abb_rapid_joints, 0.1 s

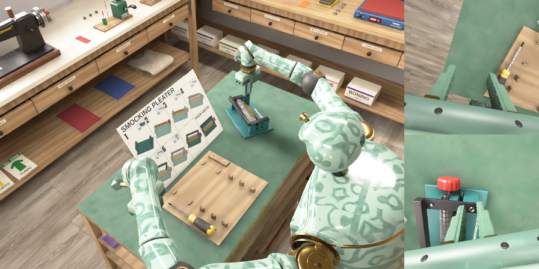R joints 97 55 -73 56 -143 124 156, 578 -511 90, -1 0 -100, -32 -95 1, 18. L joints 124 45 -99 90 146 -119 85, 542 259 184, 0 0 -100, 0 -100 0, 52. Torso joints 248. Base. Camera 107 659 1097, 37 -60 -71, -87 -49 -4
T_ROB_R: MoveAbsJ [97.0,55.2,-73.1,56.4,-143.0,123.9,155.6], vmax, fine, tool0;
T_ROB_R: g_MoveTo 17.9;
T_ROB_L: MoveAbsJ [123.9,44.7,-99.4,89.8,145.9,-118.7,84.9], vmax, fine, tool0;
T_ROB_L: g_MoveTo 52.1;
Set_torso [247.9];
Set_base [0.0,0.0,0.0];

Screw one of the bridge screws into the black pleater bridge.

T_ROB_R: MoveAbsJ [99.3,55.6,-77.6,56.6,-139.1,121.5,126.9], vmax, fine, tool0;
T_ROB_R: g_MoveTo 22.8;
